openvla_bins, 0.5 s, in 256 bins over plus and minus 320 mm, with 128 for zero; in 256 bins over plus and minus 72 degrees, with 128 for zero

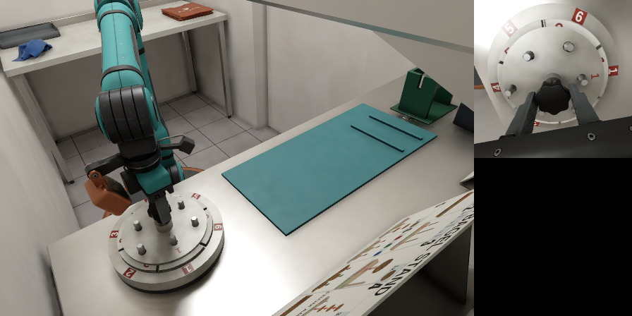R -160 104 658, 8 79 61, 59 46 -67, 46. Camera 583, -7 -79 -61

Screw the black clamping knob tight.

128 128 128 136 210 192 84
